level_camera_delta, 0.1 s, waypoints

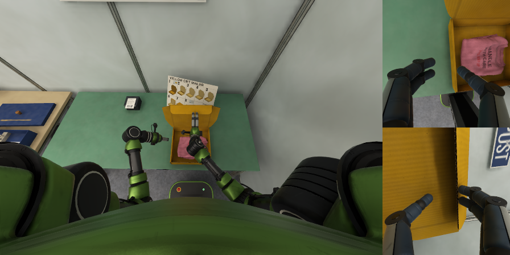R 24 705 456, 1 -9 100, 0 -100 -9, 45, tips 0 -33 145, 12 29 146, -12 30 147. L -197 782 332, 14 93 34, 98 -8 -17, 39, tips 0 29 145, 12 -28 147, -12 -27 147. Base. Head 0 62. Camera 993, 0 88 47, 100 0 0

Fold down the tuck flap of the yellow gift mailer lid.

R500495496500500500497t500500500i500498500m500498500 L500500500500499500500t500500500i500500500m500500500 B500500500 E503500
